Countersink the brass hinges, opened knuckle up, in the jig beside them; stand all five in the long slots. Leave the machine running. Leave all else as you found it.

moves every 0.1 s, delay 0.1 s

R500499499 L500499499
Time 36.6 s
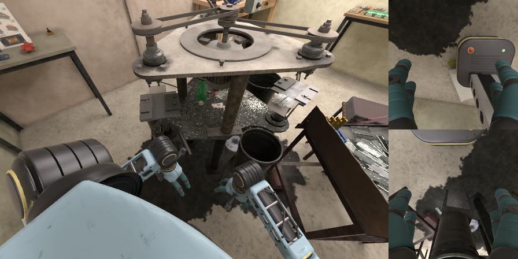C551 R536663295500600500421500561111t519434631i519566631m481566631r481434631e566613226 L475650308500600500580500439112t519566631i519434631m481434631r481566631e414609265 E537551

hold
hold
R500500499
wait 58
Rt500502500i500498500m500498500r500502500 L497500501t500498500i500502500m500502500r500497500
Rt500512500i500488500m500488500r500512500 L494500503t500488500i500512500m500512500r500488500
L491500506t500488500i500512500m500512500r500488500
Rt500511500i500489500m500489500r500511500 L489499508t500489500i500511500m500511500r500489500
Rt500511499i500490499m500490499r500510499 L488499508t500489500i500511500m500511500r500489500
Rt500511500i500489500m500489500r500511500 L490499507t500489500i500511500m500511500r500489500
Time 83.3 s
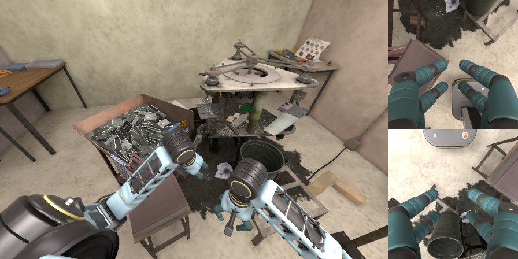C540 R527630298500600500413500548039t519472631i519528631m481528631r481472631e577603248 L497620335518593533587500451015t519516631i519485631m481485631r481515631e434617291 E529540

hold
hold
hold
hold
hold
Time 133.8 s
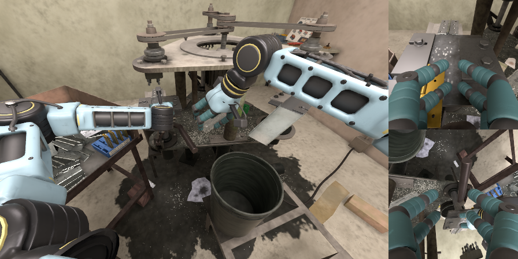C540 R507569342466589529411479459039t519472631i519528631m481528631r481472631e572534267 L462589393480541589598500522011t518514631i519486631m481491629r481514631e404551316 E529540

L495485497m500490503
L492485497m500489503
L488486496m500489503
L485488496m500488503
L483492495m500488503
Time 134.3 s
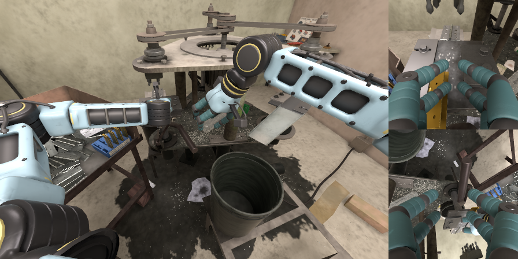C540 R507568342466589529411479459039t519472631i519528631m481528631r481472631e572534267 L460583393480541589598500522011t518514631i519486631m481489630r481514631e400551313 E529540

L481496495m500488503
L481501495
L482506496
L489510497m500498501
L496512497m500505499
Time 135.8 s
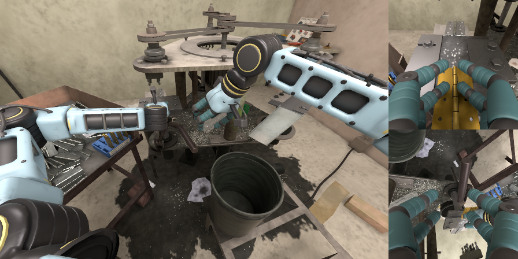C540 R507569342466589529411479459039t519472631i519528631m481528631r481472631e573534267 L458589393480541589598500522011t518514631i519486631m481487631r481514631e400553313 E529540

hold
L503499499
L499500498
L497500498m500501500
L496496496
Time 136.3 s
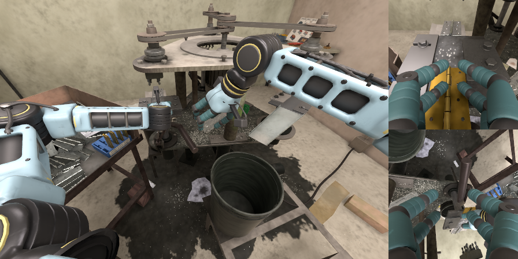C540 R507568342466589529411479459039t519472631i519528631m481528631r481472631e573534267 L461589393480541589598500522011t518514631i519486631m481485631r481514631e402552315 E529540

L497492493t500495500i500505500m500505500r500496500
L499490485
L501491476t500495500i500505500m500504500r500495500
L503494470t500495500i500505500m500504500r500495500
L505497469t500495500i500505500m500504500r500495500
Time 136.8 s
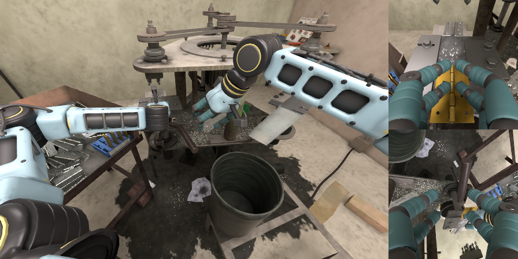C540 R507569342466589529411479459039t519472631i519528631m481528631r481472631e573534267 L460586388480541589598500522001t518508631i519491631m481490631r481510631e399553312 E529540

L506499471i500504500m500504500r500495500
L506500474t500498499i500502499m500501500r500499500
L504500481t500495498i500507497m500505498r500495498
hold
Li500507497m500505498r500495498
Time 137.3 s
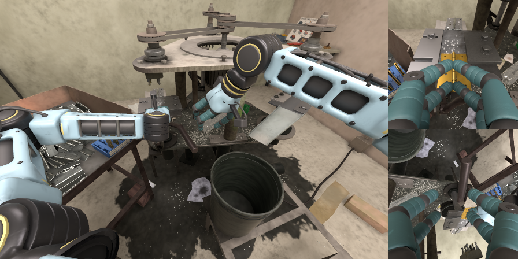C540 R507569342466589529411479459039t519472631i519528631m481528631r481472631e573534267 L461586378480541589598500522000t518505631i519493632m481493631r481506631e399553311 E529540

hold
hold
hold
Li500506497
Lt500497498
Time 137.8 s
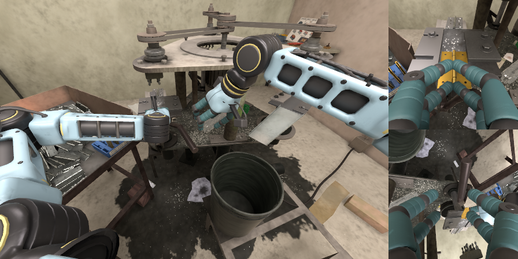C540 R507569342466589529411479459039t519472631i519528631m481528631r481472631e573534267 L462586378480541589598500522000t518505631i519493632m481493631r481506631e399553311 E529540

hold
hold
hold
Li500505498
Lr500496498
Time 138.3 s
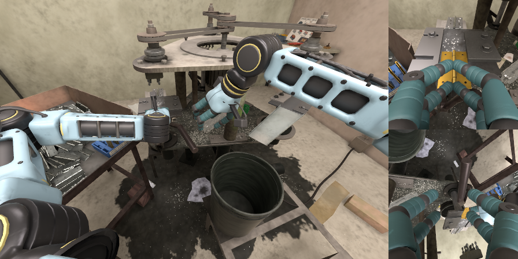C540 R507569342466589529411479459039t519472631i519528631m481528631r481472631e573534267 L462586378480541589598500522000t518506631i519493631m481493631r481506631e399553311 E529540

Lt500497499
hold
Lm500504498
hold
Lt500497498
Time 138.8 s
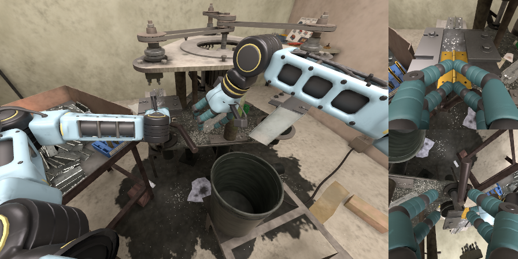C540 R507569342466589529411479459039t519472631i519528631m481528631r481472631e573534267 L462586378480541589598500522000t518506631i519493631m481493631r481506631e399553311 E529540

Lt500498498i500504497
Li500504497
Li500504498
hold
hold
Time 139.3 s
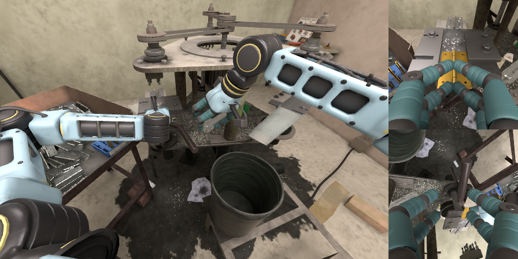C540 R507569342466589529411479459039t519472631i519528631m481528631r481472631e573534267 L462586378480541589598500522000t518506630i519493630m481493631r481506631e399553311 E529540

hold
Lr500497498
hold
Lm500503498
hold
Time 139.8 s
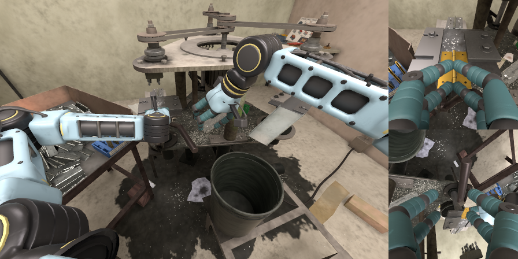C540 R507569342466589529411479459039t519472631i519528631m481528631r481472631e573534267 L462586378480541589598500522000t518506630i519493630m481493631r481506630e399553311 E529540

hold
hold
hold
hold
Li500503499
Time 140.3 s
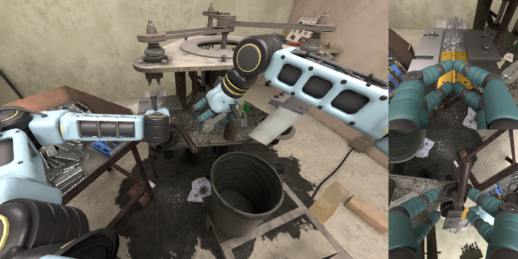C540 R507569342466589529411479459039t519472631i519528631m481528631r481472631e573534267 L462586378480541589598500522000t518506630i519493630m481493630r481506630e399553311 E529540

hold
hold
hold
hold
hold
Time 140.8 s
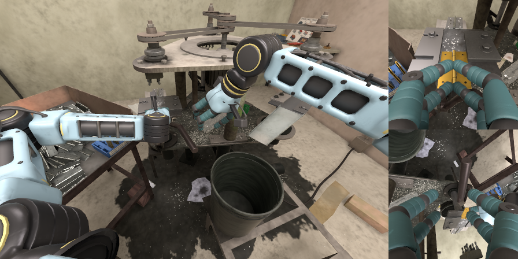C540 R507569342466589529411479459039t519472631i519528631m481528631r481472631e573534267 L462586378480541589598500522000t518506630i519493631m481493630r481506630e399553311 E529540

hold
hold
hold
hold
hold
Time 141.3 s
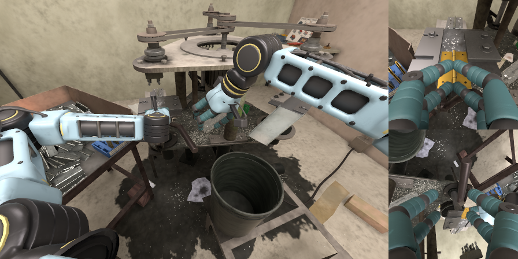C540 R507569342466589529411479459039t519472631i519528631m481528631r481472631e573534267 L462586378480541589598500522000t518506630i519493631m481493630r481506630e399553311 E529540

Lt500498499
hold
hold
hold
hold
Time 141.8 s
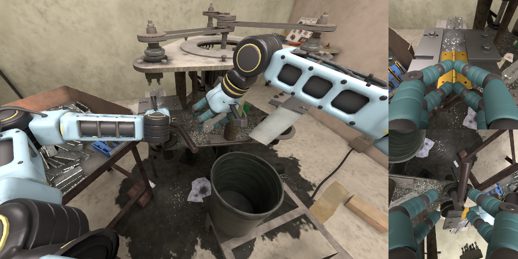C540 R507569342466589529411479459039t519472631i519528631m481528631r481472631e573534267 L462586378480541589598500522000t518506630i519493631m481493630r481506630e399553311 E529540

hold
hold
hold
hold
hold
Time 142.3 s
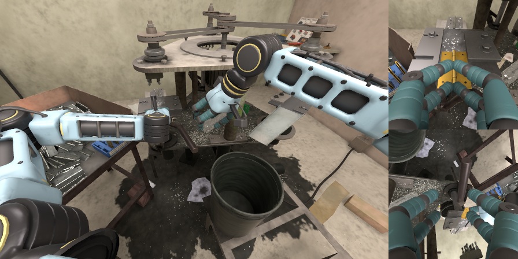C540 R507569342466589529411479459039t519472631i519528631m481528631r481472631e573534267 L462586378480541589598500522000t518506630i519493631m481493630r481506630e399553311 E529540

hold
hold
L501500496
L500502493
L500504492
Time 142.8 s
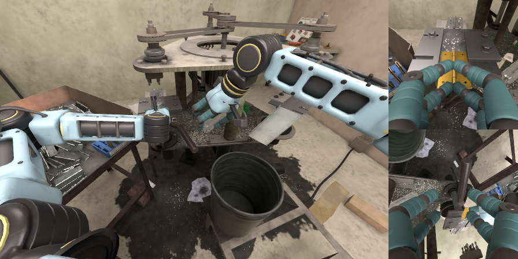C540 R507569342466589529411479459039t519472631i519528631m481528631r481472631e573534267 L462586378480541589598500522000t518506630i519493631m481493630r481506630e399553311 E529540

L499506492
L499506497
L499506501
L498505509
L496503516
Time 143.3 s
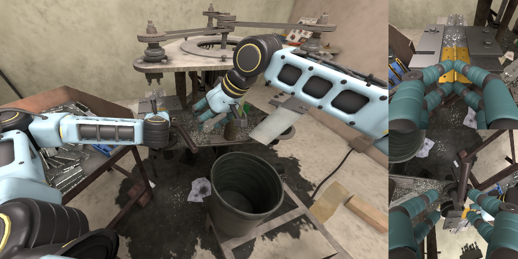C540 R507569342466589529411479459039t519472631i519528631m481528631r481472631e573534267 L461589376480541589598500522000t518506630i519493631m481493630r481506630e398554311 E529540

L494501524e501495500
L492499530
L491499535
L491499537
L491499536
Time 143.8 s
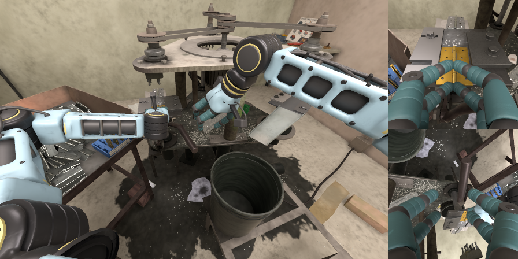C540 R507569342466589529411479459039t519472631i519528631m481528631r481472631e573534267 L459590387480541589598500522000t518506630i519493631m481493630r481506630e399552312 E529540

L491498534
L492498531
L493499527
L495499520
L497499513
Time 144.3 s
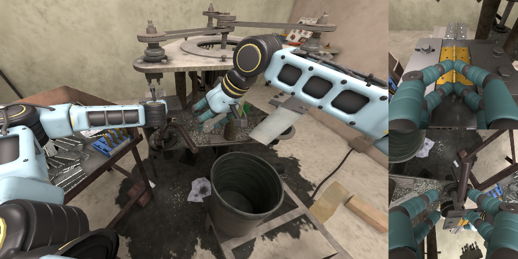C540 R507569342466589529411479459039t519472631i519528631m481528631r481472631e573534267 L455590400480541589598500522000t518506630i519493631m481493630r481507630e401552314 E529540

L498499508
L499499505
L499499503m500504499
hold
hold
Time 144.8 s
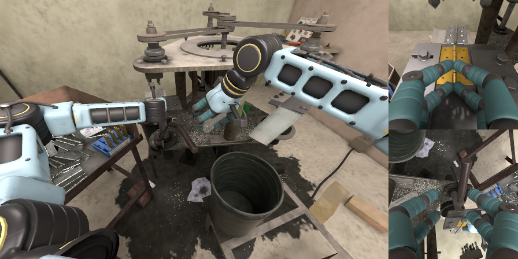C540 R507569342466589529411479459039t519472631i519528631m481528631r481472631e573534267 L455590404480541589598500522000t518506630i519493631m481493630r481507630e402552314 E529540

Lr500496499
hold
hold
Li500504498
hold
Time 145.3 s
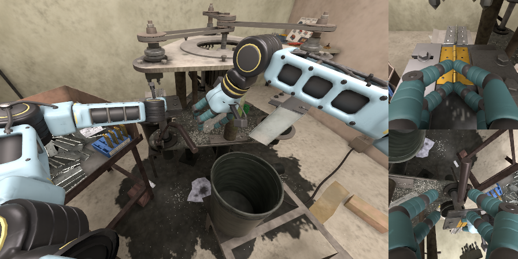C540 R507569342466589529411479459039t519472631i519528631m481528631r481472631e573534267 L455590404480541589598500522000t518506630i519493631m481494630r481507631e402552314 E529540

hold
hold
L500499500
L500498501i500503499
L500498502
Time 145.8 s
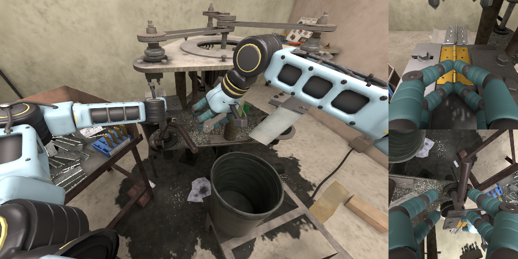C540 R507569342466589529411479459039t519472631i519528631m481528631r481472631e573534267 L455590404480541589598500522000t518506630i519493630m481494630r481507631e402552314 E529540

L500498502
R498502498 L500498502
R494508498
R486518498 L500498498r500496498
R478529498 L501498494
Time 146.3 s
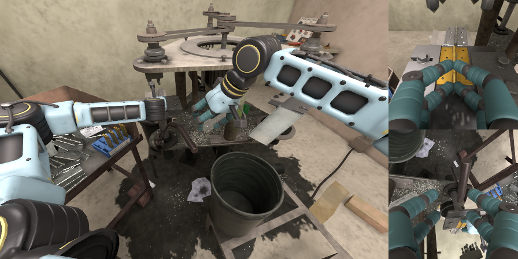C540 R507569342466589529411479459039t519472631i519528631m481528631r481472631e573534267 L454589405480541589598500522000t518506630i519493630m481494630r481507631e402552315 E529540

R471539499 L502496486t500499500i500502499m500503499r500497499
R468546501 L505495476t500503501i500498500m500499500r500501500
R470549505e477521511 L507493463t500508500i500493500m500495500r500505500
R473551510e474523510 L508492451499500500500t500508501i500492501m500494501r500506501
R478550512501501500500 L506493441498500499500r500505500
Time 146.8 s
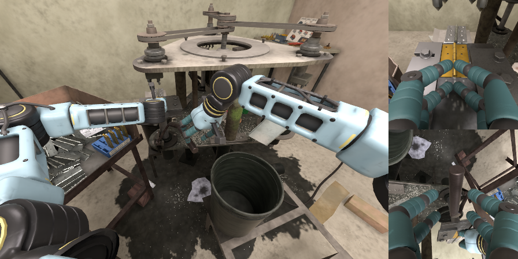C540 R495586343466590528411479459039t519472631i519528631m481528631r481472631e565542271 L456588398480541589598500522006t518511631i519490631m481491631r481509631e400552312 E529540

R482546512 L502494435496500499500t500501500i500498500
R487542507503500500500 L499495440495500499500m500499500r500501500
R492539500505500500500 L497496452495500499500t500499500i500501500
R498540492509499500500 L497497468496500500500
R503544484512499500500e522507497 L498499482t500499500i500501500
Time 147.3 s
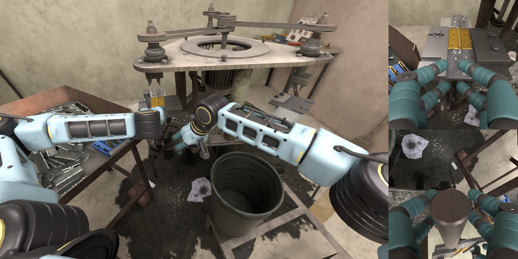C540 R489602347466589530411480459039t519472631i519528631m481528631r481472631e560549274 L456586377482545588598499521012t518514631i519486631m481488631r481513631e394555306 E529540

R505551478515498500500
R505565476518498502500 L500500497499499500500i500501500
R504571480521498503500 Lt500499500
R503573487523498503500 L500500501i500501500
R502574494523499503500
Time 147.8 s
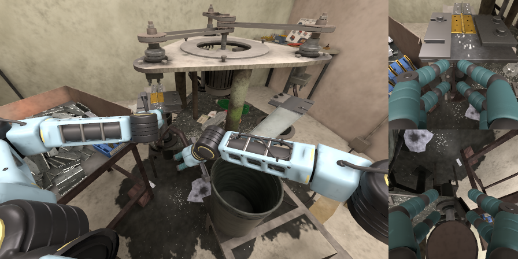C540 R491621341467584543412489454039t519472631i519528631m481528631r481472631e567553274 L456586374481547586598500522009t518513631i519487631m481488631r481513631e393555306 E529540

R500573501523499503500
R499566504520500504500
R498556506516500505500
R498541507513501504500
R498528506509501504500
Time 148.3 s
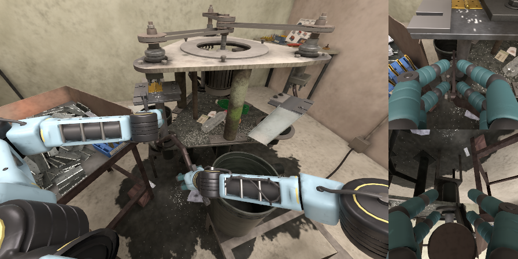C540 R491641341466573560413500450039t519472631i519528631m481528631r481472631e567567273 L456586374481547586598500522008t518512631i519488631m481488631r481513631e393555306 E529540

hold
hold
hold
hold
hold
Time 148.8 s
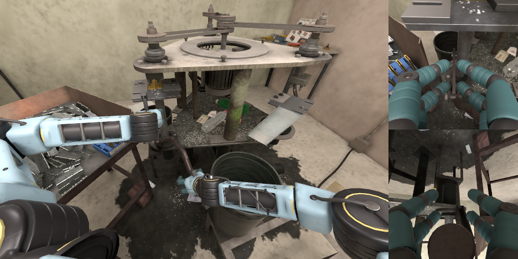C540 R491644341466571562413502450039t519472631i519528631m481528631r481472631e567569272 L456586374481547586598500522008t518512631i519488631m481488631r481513631e393555306 E529540

hold
L500501503
hold
hold
hold
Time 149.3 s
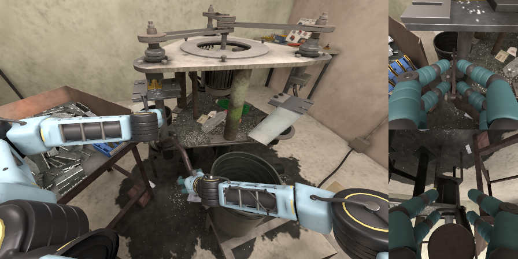C540 R491645341466571562413502450039t519472631i519528631m481528631r481472631e567569272 L456586374481547586598500522008t518512631i519488631m481488631r481513631e393555306 E529540

L500501501
hold
hold
hold
hold
